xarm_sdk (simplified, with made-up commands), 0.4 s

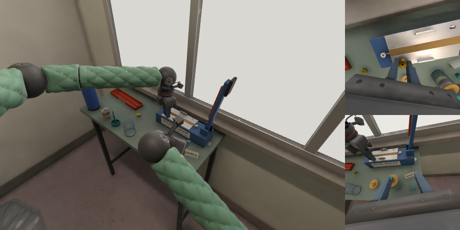R 656 -16 879, 78 -10 -62, -13 -99 0, 62. L 871 122 795, 0 0 -100, -67 -74 0, 21. Camera 198 -157 1408, 71 26 -65, 36 -93 1
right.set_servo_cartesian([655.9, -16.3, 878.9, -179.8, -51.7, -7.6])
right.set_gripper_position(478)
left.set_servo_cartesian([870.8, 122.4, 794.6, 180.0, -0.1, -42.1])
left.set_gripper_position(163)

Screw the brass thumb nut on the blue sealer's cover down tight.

right.set_servo_cartesian([655.8, -16.3, 878.9, -179.8, -51.7, -7.6])
left.set_servo_cartesian([870.9, 123.1, 794.9, 179.9, 0.0, -39.8])
left.set_gripper_position(256)
